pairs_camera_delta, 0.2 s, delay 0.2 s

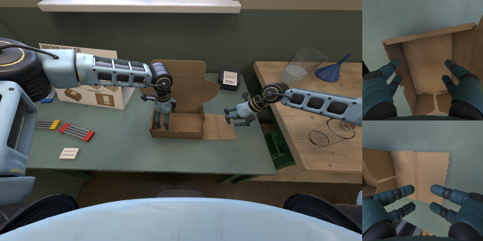R 232 6 622, -41 46 79, 91 25 33, 25, tips 19 -20 109, 19 20 109, -19 20 109, -19 -21 109. L -67 -13 592, 0 56 83, 23 -81 55, 84, tips 18 50 131, 19 -50 131, -19 -52 131, -19 50 131. Base. Head 0 57. Camera 583, 0 -54 -84

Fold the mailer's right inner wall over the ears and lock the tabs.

R: position x=+18 y=+8 z=+12 rotation rx=-1.1 ry=-2.4 rz=+1.2 grip=+1 thumb thumb_x=+0 thumb_y=+0 thumb_z=+0 index index_x=+0 index_y=+0 index_z=+0 middle middle_x=+0 middle_y=+0 middle_z=+0 ring ring_x=+0 ring_y=+0 ring_z=+0 | L: position x=+17 y=+21 z=+55 rotation rx=+1.2 ry=-5.1 rz=-8.5 grip=+1 thumb thumb_x=+0 thumb_y=+1 thumb_z=+0 index index_x=+0 index_y=+0 index_z=+0 middle middle_x=+0 middle_y=+2 middle_z=+1 ring ring_x=+0 ring_y=+0 ring_z=+0 | base forward=+0 left=+0 turn_left=+0.0 | head pan=+0.1 tilt=+0.0
